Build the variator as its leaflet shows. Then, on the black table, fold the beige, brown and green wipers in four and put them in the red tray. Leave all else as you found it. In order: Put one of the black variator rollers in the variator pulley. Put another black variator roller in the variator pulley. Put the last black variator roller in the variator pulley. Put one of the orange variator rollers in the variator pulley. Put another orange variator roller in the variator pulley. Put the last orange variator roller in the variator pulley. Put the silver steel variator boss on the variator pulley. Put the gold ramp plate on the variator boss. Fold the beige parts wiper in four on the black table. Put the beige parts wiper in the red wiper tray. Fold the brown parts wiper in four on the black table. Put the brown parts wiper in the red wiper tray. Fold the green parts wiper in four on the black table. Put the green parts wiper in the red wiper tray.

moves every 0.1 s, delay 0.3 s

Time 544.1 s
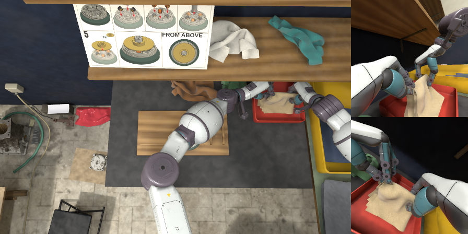C575 R644781351499600500499500600000t521551651i530570654m506572653e699710225 L616774356572569504450555433000t518453654i532442653m506437654e493713260

R500510512 L499512517496496501500
R500510513499500500500 L500511517496496501500
R501511512499500500500 L499510518496495501500
R500509513499500500500 L501510517496495502500
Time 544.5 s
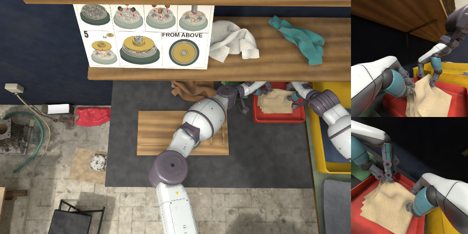C575 R644784356500600498499502600000t521551651i530570654m506572653e694712228 L616779362571570503453551428000t518453654i532442653m506437654e499713262

R500508513499500500500 L500509517496496502500
R500506511499500500500 L500507514497497501500
R501505508e488498506 L499505511498497501500
R500503505e493497504 L499503506
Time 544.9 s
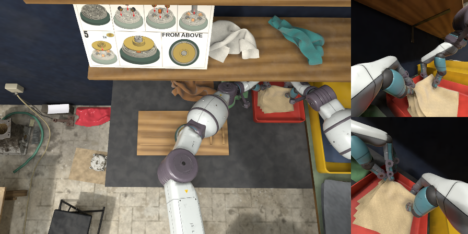C575 R644788361499600496499504600000t521551651i530570654m506572653e687714231 L616783369570571503457546422000t519453654i532442654m506437654e507714263

L499500504
L500501501500499501500
hold
R501500500
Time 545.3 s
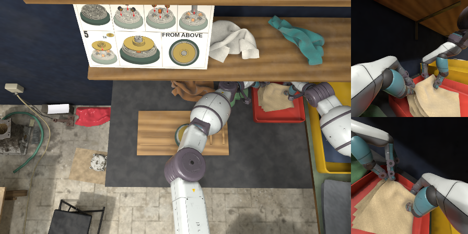C575 R643790364499600495499505600000t521551651i530570654m506572653e682714234 L616785373570572502458543420000t518453654i532442653m506437654e513714264

L499500500500500500500
hold
hold
L499503504498502501500
L499504508496505501500
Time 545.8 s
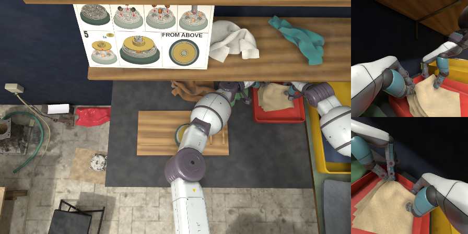C575 R644790364499600495499505600000t521551651i530570654m506572653e682714234 L616785373569572503459543420000t518453654i532442653m506437654e513714264

L499505511496507501500
L499504510496506502500
L498503505498504502500
Rt502513496i500489496m500497499 L498499503
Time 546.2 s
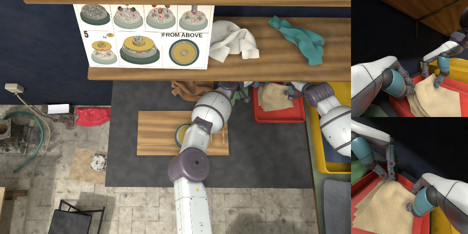C575 R643790364499600495499505600000t521551651i530570654m506572653e682714234 L616786374569572499456541420000t518453654i532442653m506437654e518714265

R500501501501500500500t502509497i500491497m500498499
R500502502502500500500t501507498i500492498
R501502503504500500500t501503499i499495498m500499500
R502501503504500500500t500497501i499499500m500501501
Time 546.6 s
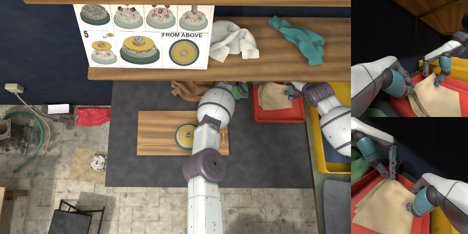C575 R643790364499600495499505600000t521551651i530571654m506572653e682714234 L616787376568573492450538422000t518453654i532442653m506437654e530717264

R501501504504500500500t500489502i500506500m500505501
R501501505504500500500t500492502i500503501m500501501
R500501505504500500500t500491501i500506500m500504500
R500501505504500500500t500498500i500501500m500501500
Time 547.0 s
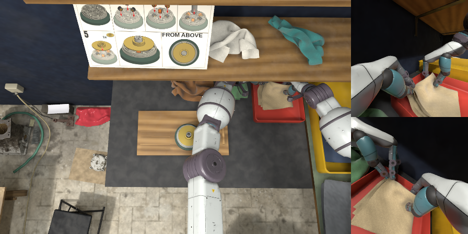C575 R643791365499600499500501600001t522550652i530571654m506572654e683715233 L616787376568573492450538422000t518453654i532442653m506437654e530717264

R499501505504500500500t500496500i500504500m500504500 L500501500499500500500
R499501504504500500500t500499500i500501500m500501500
R500500504505500500500t500496500i500504500m500504500
R500501504504500500500t500493500i500506500m500506500
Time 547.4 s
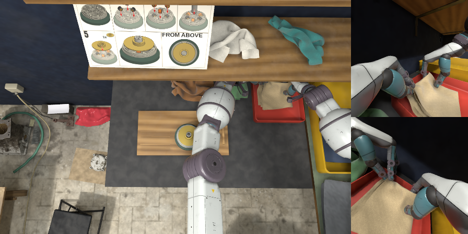C575 R644791367499600504500496600015t521540653i530576655m506576654e683716233 L615787376568573492450538422000t518453654i532442653m506437654e530717265

R500501503t500490500i500509500m500509500
R499501502501500500500
Rt500496500
hold
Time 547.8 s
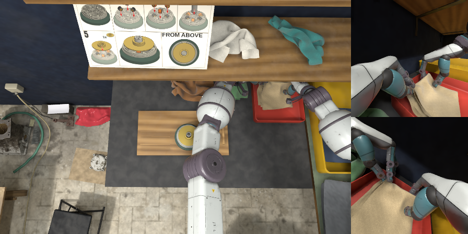C575 R644791369499599510500490599023t521537653i530580655m506580654e684717232 L615787376568573492450537422000t518453654i532442653m506437654e530717265

hold
hold
hold
hold
hold
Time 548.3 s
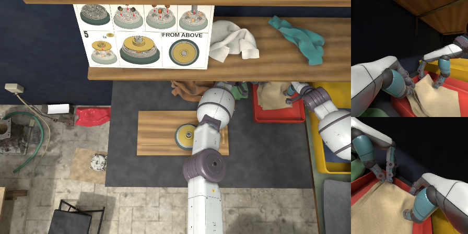C575 R643791370499599511500489599037t521529653i530587655m506587654e684717232 L615787376568573492450537421000t518453654i532442653m506437654e530717265

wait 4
R500500502501500500500
R500499504503500500500
R500498506505500500500
R501496507506500500500 Lt505476492i497510496m500505498
R501493507507500500500m500502501 Lt504483495i497506498m500503499
R500490507508500500500m500503501 Lt504485496i497504498m500502499
R499488504508500500500m500502500
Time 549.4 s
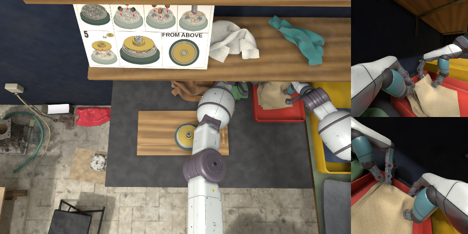C575 R644790371500599516500484599036t521529653i530587655m506585654e684717232 L615787376568573492450537421000t518453654i532442653m506437654e530717264

R499485502509500500500m500500499 Lt505486496
R500482500510500500500m500499500e515501491 L500501499t505489497i500502499m500500499
R499481499511500500500e516503490 L501501498t505492498i500496501m500501500
R499481498510499501500 L502500497t505499499i500492501m500496500
